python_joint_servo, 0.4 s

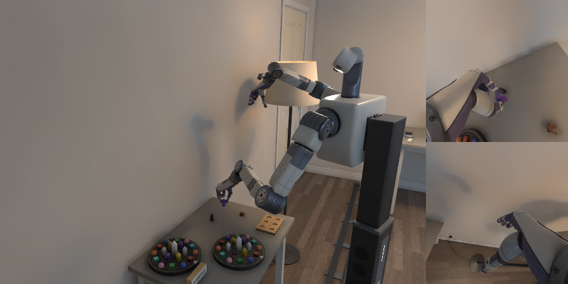R joints 98 23 -70 91 -117 97 -119, 606 -54 572, 0 0 -100, 100 0 0, 96, tips 15 -12 123, 21 106 124, 4 106 125, -13 107 122, -28 104 102. L joints 11 32 -28 100 -1 -80 68, 520 300 115, 0 0 -100, -80 -60 0, 5, tips 15 -32 124, 16 -60 125, 7 -44 65, -10 -41 58, -21 -40 52. Torso joints 848. Camera -529 1269 886, 72 -62 -30, -66 -75 -2
right.servo_j([1.713, 0.401, -1.223, 1.586, -2.034, 1.699, -2.069])
right.gripper.move(0.096)
right.move_thumb(0.015, -0.012, 0.123)
right.move_index(0.021, 0.106, 0.124)
right.move_middle(0.004, 0.106, 0.125)
right.move_ring(-0.013, 0.107, 0.122)
right.move_little(-0.028, 0.104, 0.102)
left.servo_j([0.190, 0.554, -0.488, 1.752, -0.019, -1.391, 1.184])
left.gripper.move(0.005)
left.move_thumb(0.015, -0.032, 0.124)
left.move_index(0.016, -0.060, 0.125)
left.move_middle(0.007, -0.044, 0.065)
left.move_ring(-0.010, -0.041, 0.058)
left.move_little(-0.021, -0.040, 0.052)
torso.move(0.848)

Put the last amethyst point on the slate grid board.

right.servo_j([1.714, 0.400, -1.222, 1.583, -2.033, 1.699, -2.071])
left.servo_j([-0.084, 0.811, -0.353, 2.014, 0.111, -1.298, 1.186])
left.gripper.move(0.000)
left.move_thumb(0.016, -0.044, 0.120)
left.move_index(0.018, -0.049, 0.121)
left.move_middle(0.007, -0.045, 0.063)
left.move_ring(-0.010, -0.042, 0.056)
torso.move(0.847)
